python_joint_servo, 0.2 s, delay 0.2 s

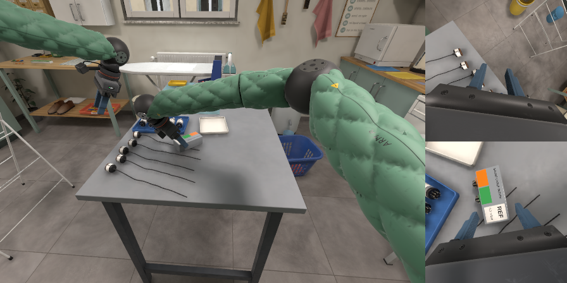R joints 101 -10 -108 77 -99 92 -55, 767 302 49, 38 -33 -86, -63 -78 2, 80. L joints -32 130 22 103 104 -93 -11, 689 569 207, -25 42 -87, 65 74 17, 41. Torso joints 545. Camera 149 26 502, 80 17 -57, 21 -98 0
right.servo_j([1.768, -0.182, -1.878, 1.345, -1.730, 1.601, -0.952])
right.gripper.move(0.080)
left.servo_j([-0.555, 2.270, 0.379, 1.789, 1.822, -1.626, -0.188])
left.gripper.move(0.041)
torso.move(0.545)

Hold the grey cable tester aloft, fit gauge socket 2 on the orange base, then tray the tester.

right.servo_j([1.747, -0.178, -1.895, 1.345, -1.751, 1.575, -0.940])
